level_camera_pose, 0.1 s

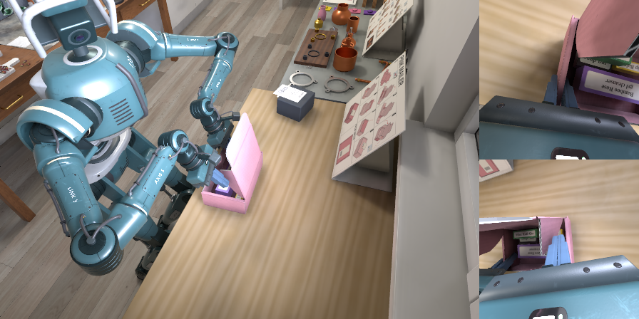R -85 733 576, 53 85 3, -19 15 -97, 0. L -60 823 781, 46 88 -14, -29 0 -96, 9. Base. Camera 862, -4 74 67, 100 5 0
R479683394553585503481515403000 L485706445546588486471500404009 B500500500

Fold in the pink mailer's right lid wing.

R479683394553585503481515403005 L485708445545588486471500404000
